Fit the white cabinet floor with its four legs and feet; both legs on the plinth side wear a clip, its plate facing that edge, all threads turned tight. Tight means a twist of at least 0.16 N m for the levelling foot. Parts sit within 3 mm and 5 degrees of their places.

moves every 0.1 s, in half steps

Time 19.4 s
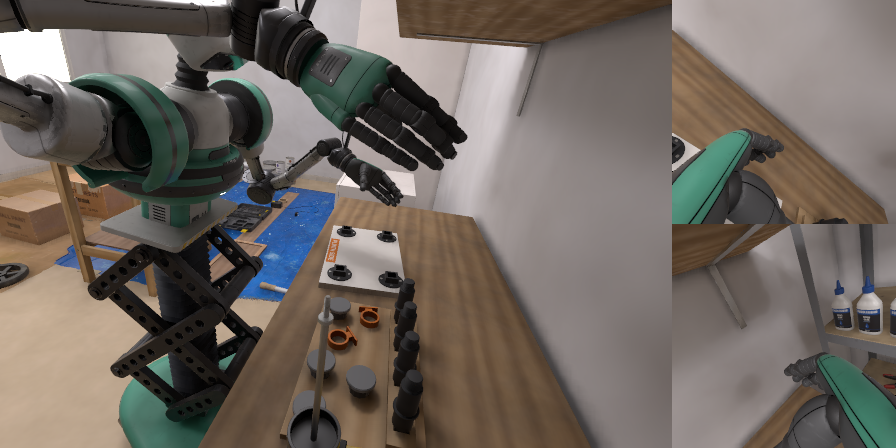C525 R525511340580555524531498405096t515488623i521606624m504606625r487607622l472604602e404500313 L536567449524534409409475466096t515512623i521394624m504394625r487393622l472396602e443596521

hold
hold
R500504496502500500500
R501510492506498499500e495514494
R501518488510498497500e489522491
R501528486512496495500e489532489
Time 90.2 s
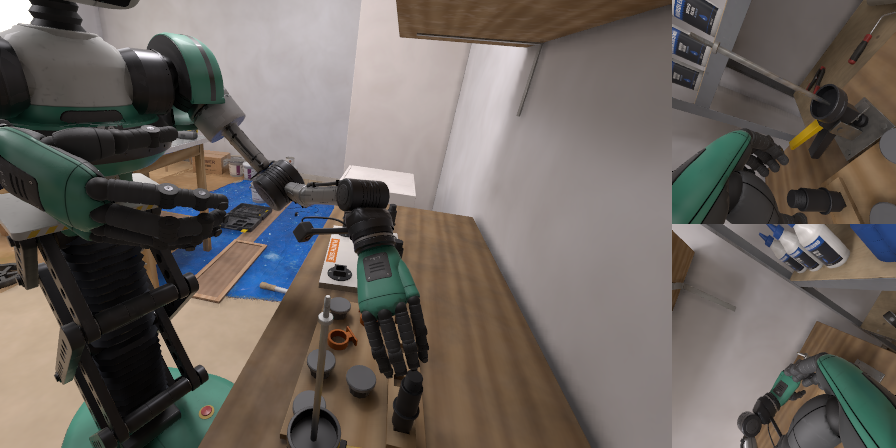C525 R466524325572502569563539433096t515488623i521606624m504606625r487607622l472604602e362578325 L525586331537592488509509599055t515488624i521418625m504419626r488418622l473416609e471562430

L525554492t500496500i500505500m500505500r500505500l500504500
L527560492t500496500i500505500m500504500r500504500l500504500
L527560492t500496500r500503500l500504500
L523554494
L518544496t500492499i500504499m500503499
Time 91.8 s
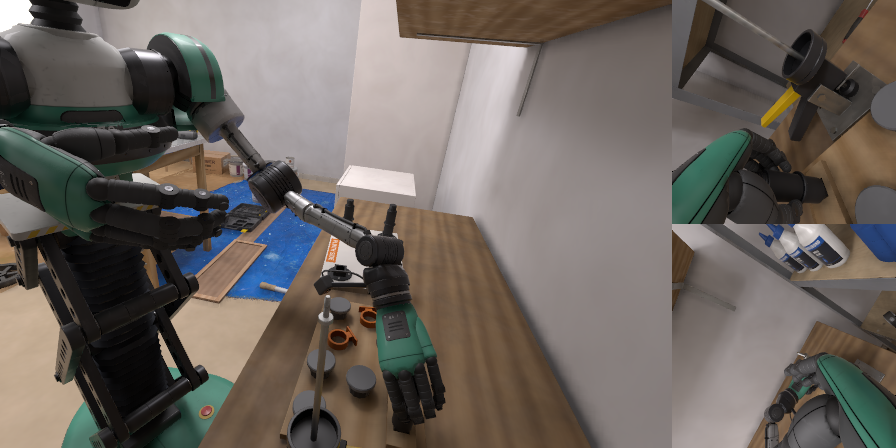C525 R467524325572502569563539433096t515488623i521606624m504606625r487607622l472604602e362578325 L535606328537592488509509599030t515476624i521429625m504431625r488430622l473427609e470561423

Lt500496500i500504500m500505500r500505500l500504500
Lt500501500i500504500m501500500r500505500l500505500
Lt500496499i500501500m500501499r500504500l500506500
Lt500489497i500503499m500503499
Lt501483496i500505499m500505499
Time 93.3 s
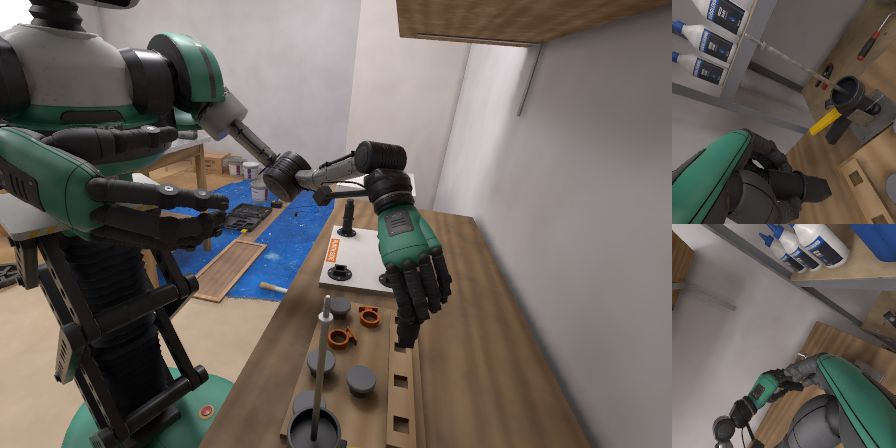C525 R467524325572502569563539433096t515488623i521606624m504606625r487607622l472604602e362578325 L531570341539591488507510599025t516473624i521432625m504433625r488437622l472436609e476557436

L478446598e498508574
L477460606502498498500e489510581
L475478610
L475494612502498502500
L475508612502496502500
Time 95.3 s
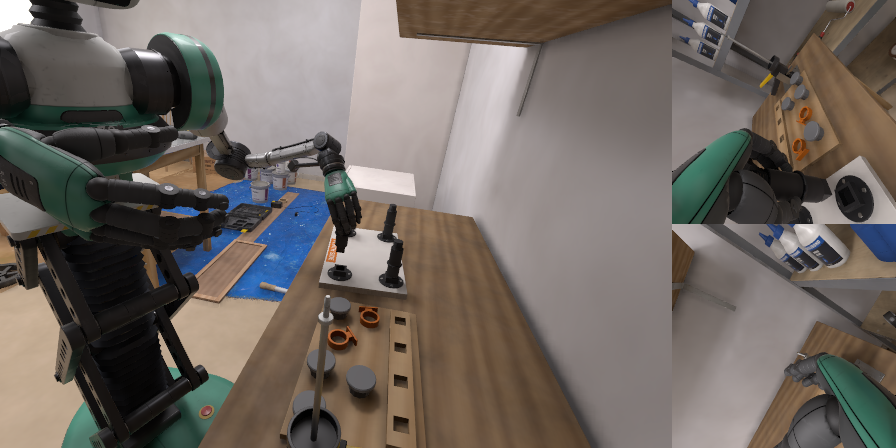C525 R467524325572502569563539433096t515488623i521606624m504606625r487607622l472604602e361578325 L511586431535593492500509600025t516472624i521432625m504433625r488437622l472436609e426566493

L500498500
L502508500
L504524502500502500500
L504538502
L504548502500502498500
L504546502500502498500
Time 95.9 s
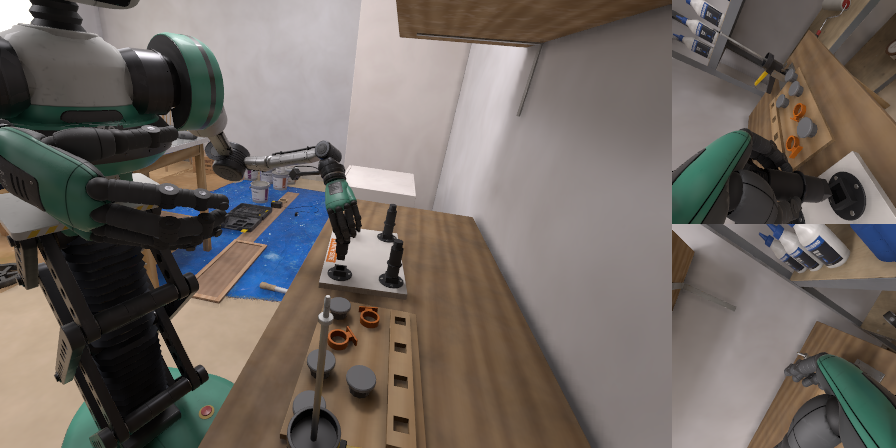C525 R467524325572502569563539433096t515488623i521606624m504606625r487607622l472604602e362578325 L512593432535593492501509600025t516472624i521432625m504433625r488437622l472436609e425567492

L502536502
L500526500
L500522500
L500516500
hold
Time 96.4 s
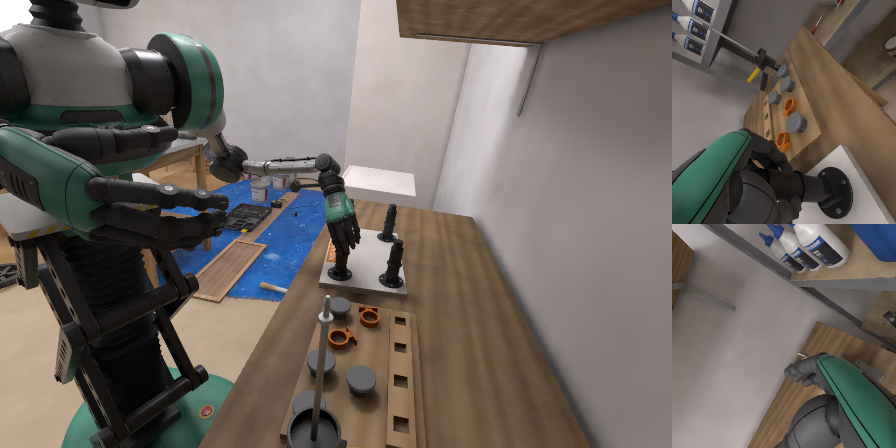C525 R466524325572502569563539433096t515488623i521606624m504606625r487607622l472604602e361578325 L512600432536593491502509600025t516472624i521432625m504433625r488437622l472436609e423568491

hold
hold
L500506502
L500516502
L500526500
L500532500
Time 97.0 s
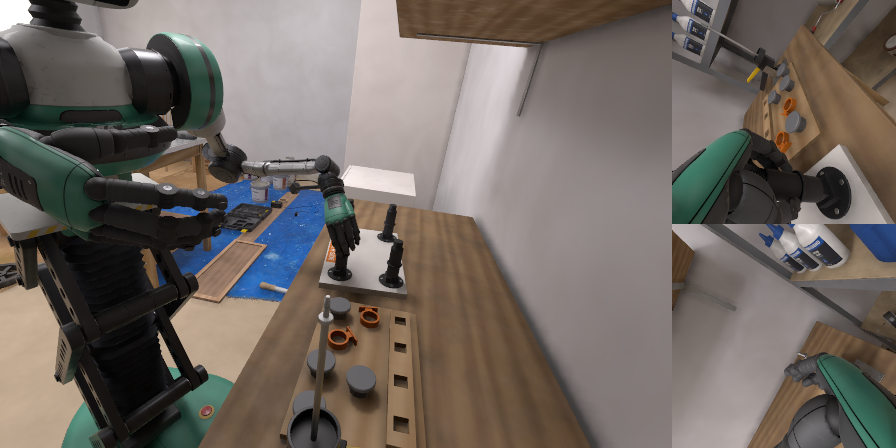C525 R466524325572502569563539433096t515488623i521606624m504606625r487607622l472604602e361578325 L512602432536593491502509600025t514472624i521432625m504433625r488437622l472436609e423568490

L500536502t504485496m500507498
L500536502t503484496m500506498
L500538502
L502532502
L502528502
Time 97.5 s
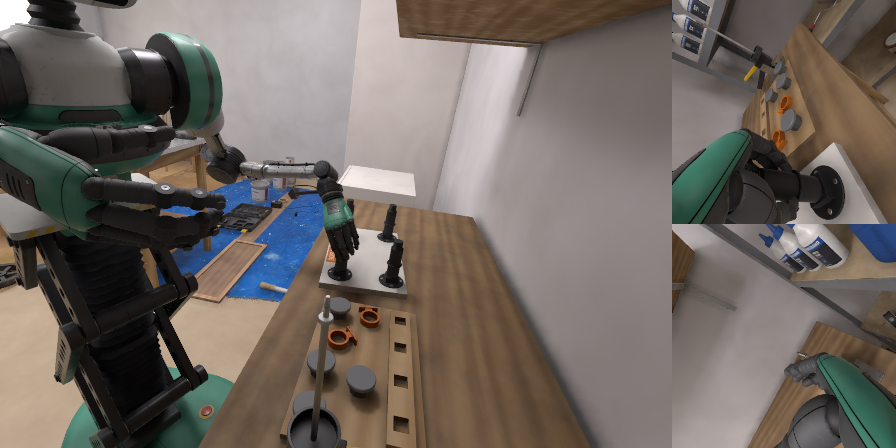C525 R466524325572502569563539433096t515488623i521606624m504606625r487607622l472604602e361578325 L512605432537592491501509600025t513471624i521432625m503432625r488437622l472436609e422569490

L502530502
L502532502
L502534502
hold
L504536502
hold
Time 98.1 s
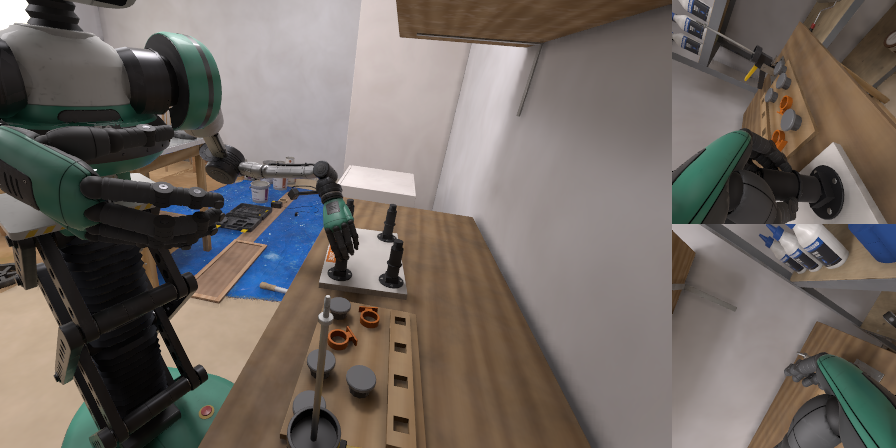C525 R465524325572502569563538433096t515488623i521606624m504606625r487607622l472604602e361578325 L512605432538592491501509600024t512471623i521432625m503432625r488437622l472436609e422569490

hold
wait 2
L506514500500502502500t502492498i500504499m501504499
L504520500502502504500t500501500i500501500m500501500
L504520500i500499500m500499500r500499500l500499500
L502512500t500501500i500498500m500498500r500498500l500498500
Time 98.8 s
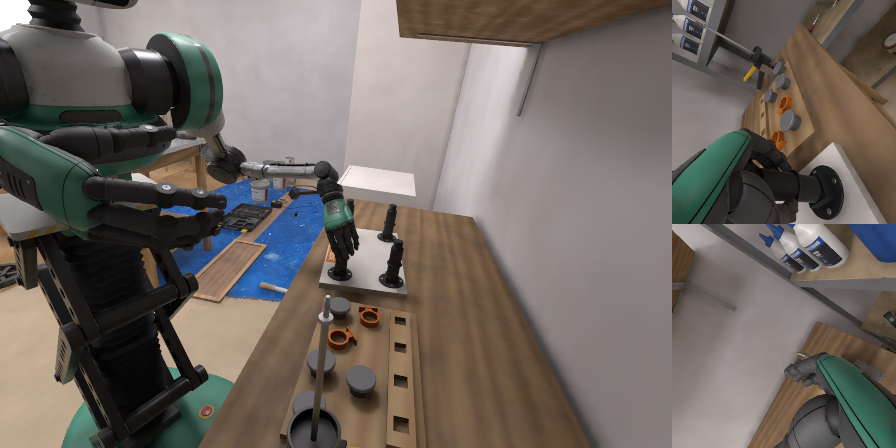C525 R466524325572502569563539433096t515488623i521606624m504606625r487607622l472604602e362578325 L512605432537593491502509600027t512472623i520431625m503431626r488437622l472435609e422569490

L504504500t500502500i500497500m500497499r500497500l500497500
L504500500t500503501i500497501m500497500r500496500l500496500
L504498500t502512501i500490501m500492500r500488500l500488500
Lt503520501i501483500m500488500r500485500l499482500
Lm501489500r500487500l501486500
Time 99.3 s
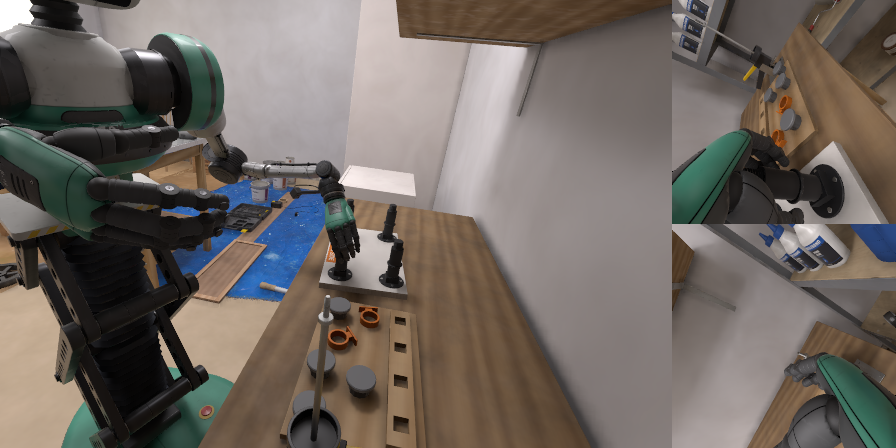C525 R467524325572503569563539433096t515488623i521606624m504606625r487607622l472604602e362578325 L513605432536593491502509600055t514488624i521416625m503419625r488422622l472418610e423569490

Lt502508500i500495500r500490500
Lt501500500i500502500l500497499
hold
L496492502t500496500i500501500r500501500l499500500
L488476503t500492500i500502500m500502500l500501500
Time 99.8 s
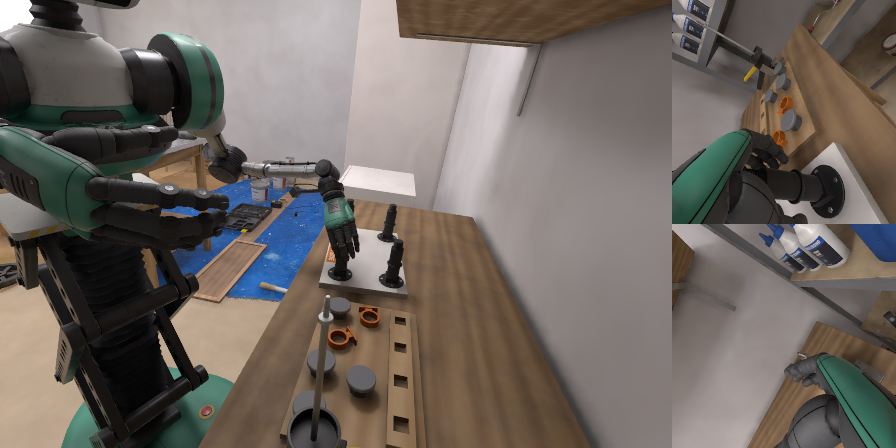C525 R467524325572503569563539433096t515488623i521606624m504606625r487607622l472604602e362578325 L512604432536593491502509600059t515489624i521416625m504415625r488416622l472414609e422569490

L478452502t500499500
L470428503500500498500t500501500
L473414492
L481408468500502498500
L495412443502504496500
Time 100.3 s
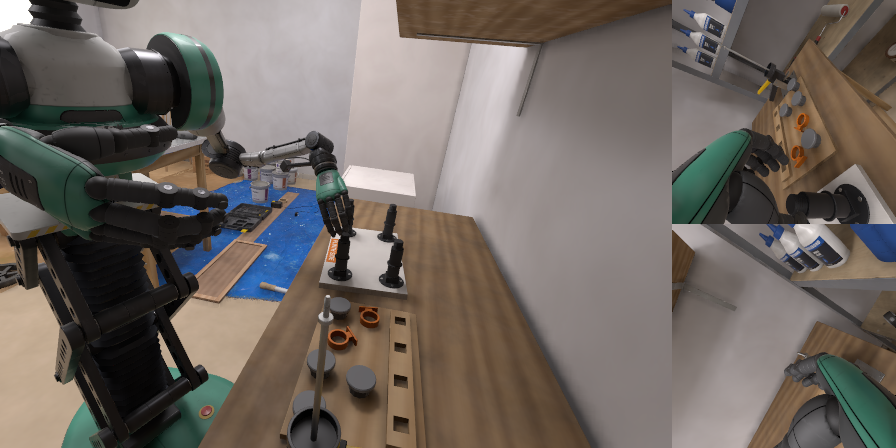C525 R466524325572502569563539433096t515488623i521606624m504606625r487607622l472604602e362578325 L506583428538592491503508600056t515488624i521417625m504417625r488417622l472415609e422566494

L508426422502504496500
L516438409502506498500
L516444403504506498500
L514458399504508500500
L515476395504508504500e608470461
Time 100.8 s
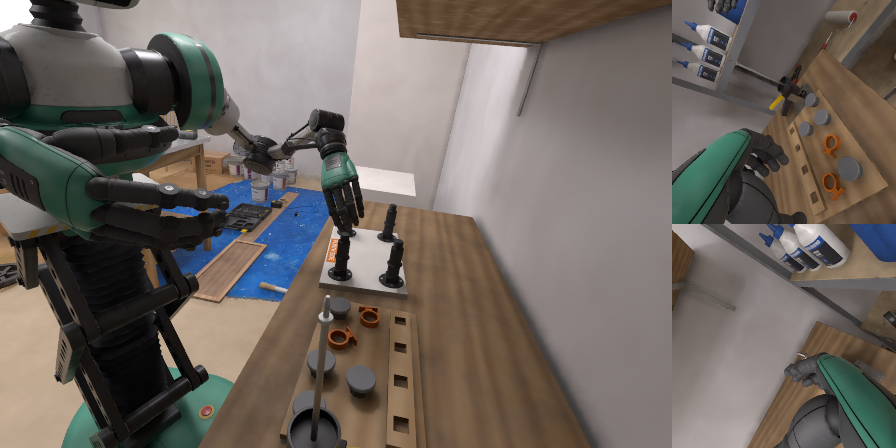C525 R467524325572503569563539433096t515488623i521606624m504606625r487607622l472604602e362578325 L510569403538592493509504600056t515488624i521417625m504417625r488417622l472415609e448560492

L517498393503508508500e599480444
L521518393505508510500e585492425
L521536395505508514500e566508411
L523546398503508516500e548518400
L518556401502508518500
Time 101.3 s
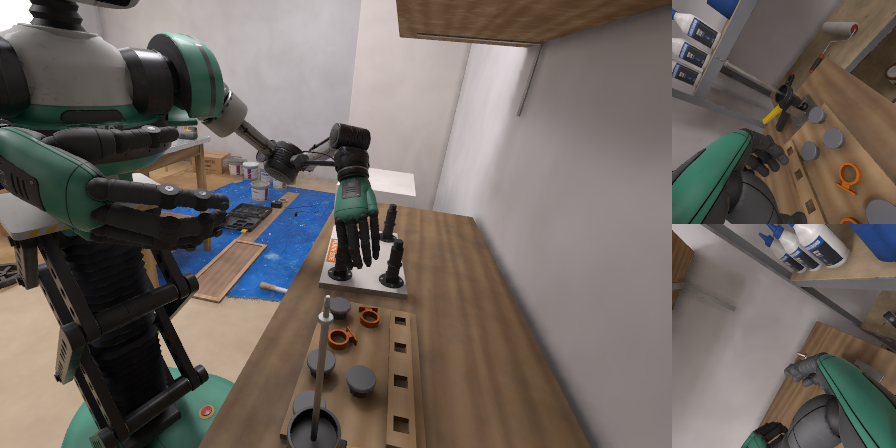C525 R467524325572503569563539433096t515488623i521606624m504606625r487607622l472604602e361578325 L515577376526597496515500599056t515488624i521417625m504417625r488417622l472415609e469558471

L518562403504508520500
L518566405504508520500
L518570409502508520500
L515570415502508518500
L514566423502508518500
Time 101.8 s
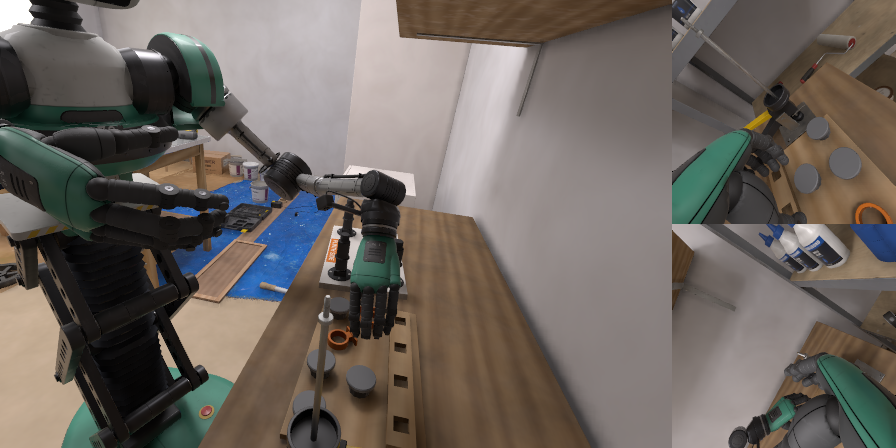C525 R467524325572503569563539433096t515488623i521606624m504606625r487607622l472604602e362578325 L519594353507600499522499598056t515488624i521417625m504417625r488417622l472415609e475560445

L511556437501506514500
L506542454501504510500
L502526474500502506500
hold
L498504498
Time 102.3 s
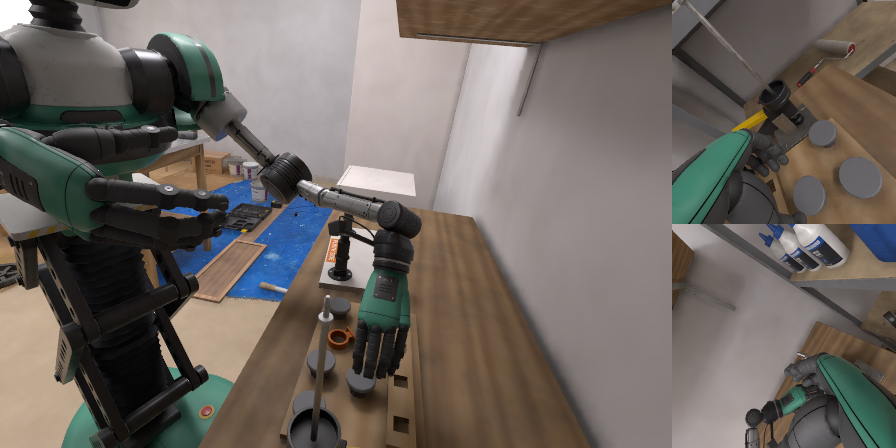C525 R467524325572502569563539433096t515488623i521606624m504606625r487607622l472604602e362578325 L520601345500600500524500597056t515488624i521417625m504417625r488417622l472415609e475557431

hold
hold
hold
L500512498
L502528498502500500500
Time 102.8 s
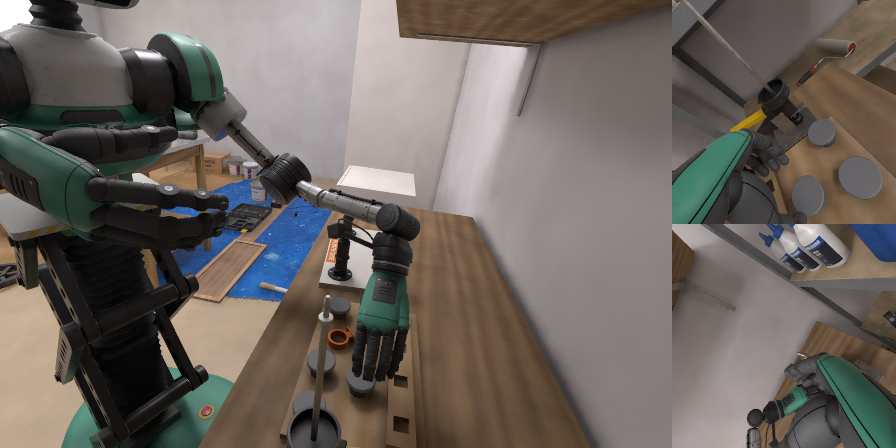C525 R467524325572502569563539433096t515488623i521606624m504606625r487607622l472604602e361578325 L520604345500600500524500597056t515488624i521417625m504417625r488417622l472415609e475558431

L500546498
L500554498
L498554498
L500544500
L500536500
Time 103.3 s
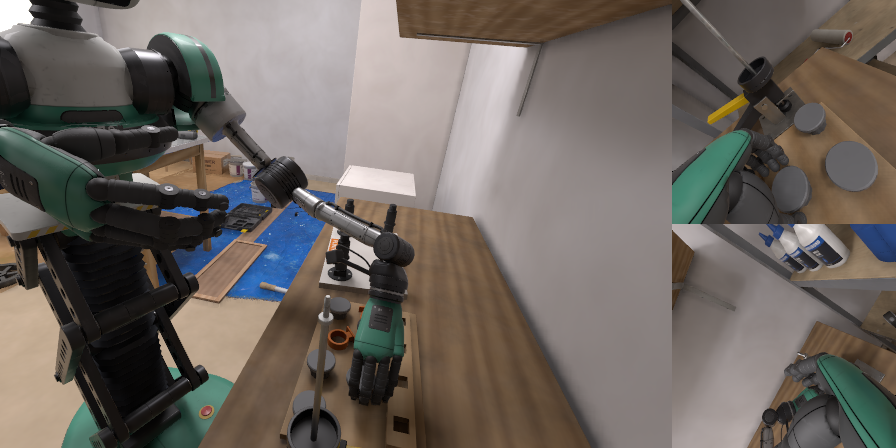C525 R467524325572503569563539433096t515488623i521606624m504606625r487607622l472604602e361578325 L520616345500600501524500597056t515488624i521417625m504417625r488417622l472415609e473559428

L500526500
L500514500
hold
hold
hold
Lt500495500i500505500m500505500r500505500l500506500
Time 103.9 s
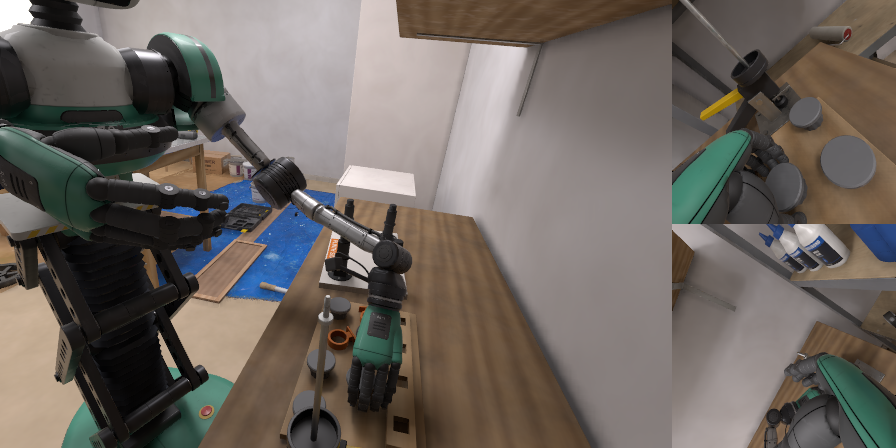C525 R467524325572502569563539433096t515488623i521606624m504606625r487607622l472604602e361578325 L520619345500600500524500597056t515488624i521418625m504417625r488417622l472415609e473559426

hold
Li500505500m500505500r500505500l500505500
Lt500496500i500505500m500505500r500505500l500505500
Lt500496500i500505500m500505500r500505500l500505500
Li500505500m500505500r500506500l500505500
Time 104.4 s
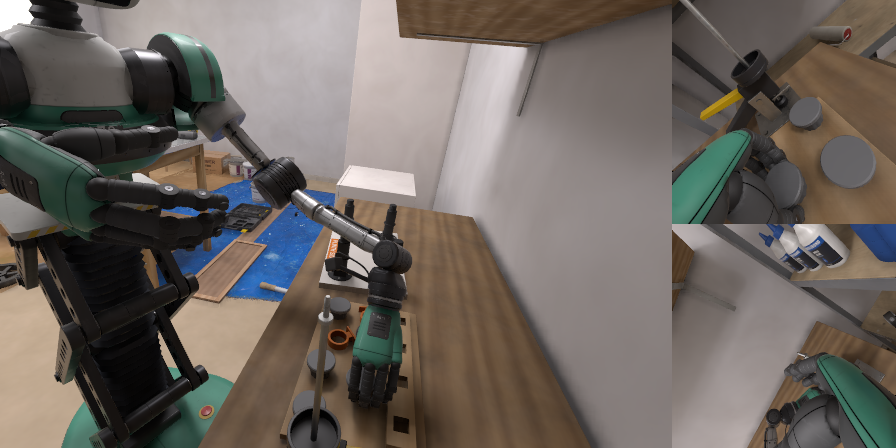C525 R467524325572502569563539433096t515488623i521606624m504606625r487607622l472604602e362578325 L520619345500600500524500597040t515482624i521426625m504426625r488426622l472425609e473559426

Lt500496500i500504500m500505500r500506500l500505500
Lt500501500i500499500m500505500r500506500l500505500
Lm500505500r500506500l500505500
Lt500499500i500501500m499500500r500503500l500503500
Lt500492499i500504499m500500499
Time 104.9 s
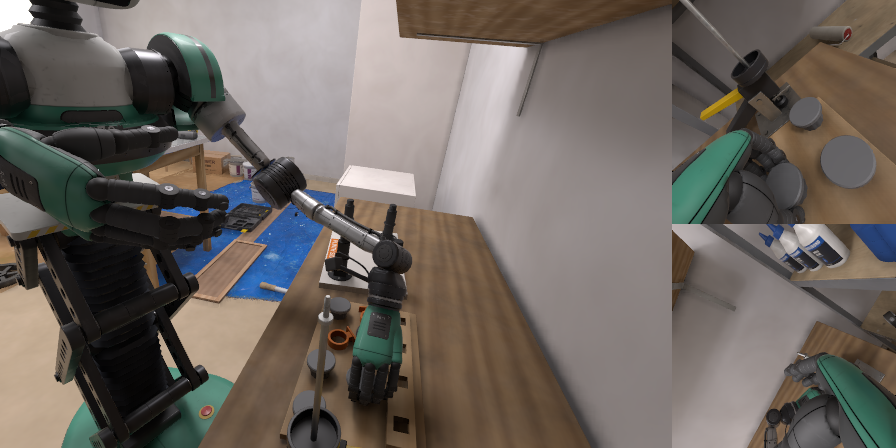C525 R467524325572502569563539433096t515488623i521606624m504606625r487607622l472604602e362578325 L520619345500600500524500597039t515482624i521427625m504430626r488434622l472432609e473559426

Lt500489498i500505499m500500499
L500490500m500502499
L500470500t501491499i500505500m500504499
L501446510500496498500t501491499i500507499
L506428527498486496500
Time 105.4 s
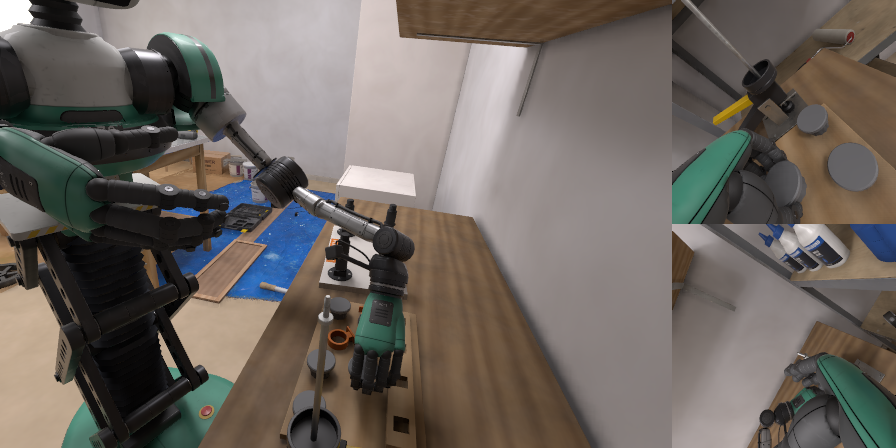C525 R467524325572502569563539433096t515488623i521606624m504606625r487607622l472604602e361578325 L521611346501600500522500598034t515478624i521427625m504430625r488434622l472432609e473559429

L510428553497472492500t501490499i499508499m500505499r500501500l500501500
L517440580497458488500t501488498i499509499
L520452596495450486500t501486497i499510498
L522456602491446485500t502485497m501506499
L520458602489446485500i500510498
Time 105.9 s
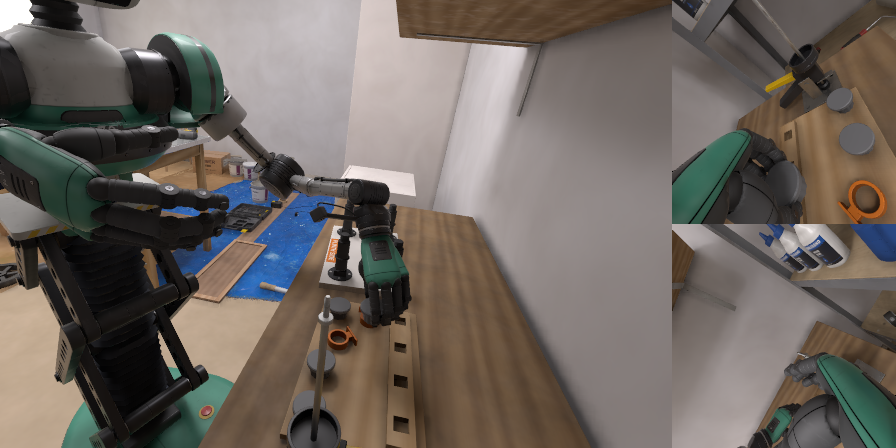C525 R467524325572502569563539433096t515488623i521606624m504606625r487607622l472604602e362578325 L526597368514599498480505598033t515477624i521428625m504431626r488435622l472433609e469564456

L520456600487448485500
L520458598487448485500t501485497m500505498e451504584
L522460600487446487500e444506570
L524466602487446491500e443508557
L523468604484446495500
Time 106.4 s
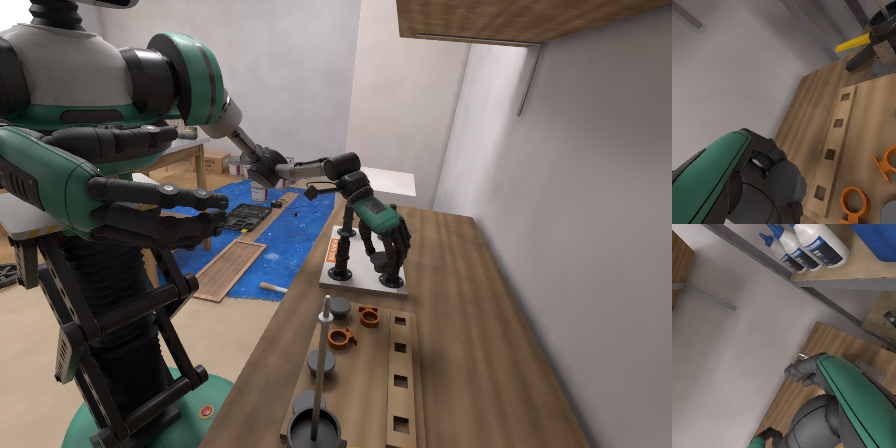C525 R466524325572502569563539433096t515488623i521606624m504606625r487607622l472604602e361578325 L532586395527596495439521576032t515477624i522428625m504431625r488435622l472433609e456565478

L525474604484444499500
L525476604486444501500
L525480606486444503500
L525482606486444505500
L527486607485444507500
